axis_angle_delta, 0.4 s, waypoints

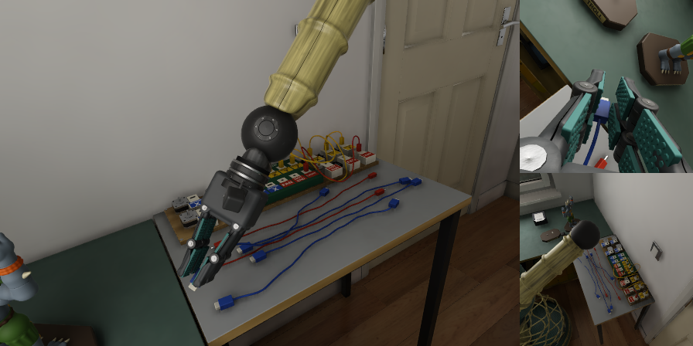R 545 300 842, -3 69 -73, 84 42 35, 16. Base. Camera 181 390 1174, 76 -46 -46, -56 -82 -11

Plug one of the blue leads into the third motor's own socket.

position: 1.4 -3.2 0.4; rotation: -0.47 -0.53 0.70 18.4; gripper: 0.0
base: 0.0 0.0 0.0
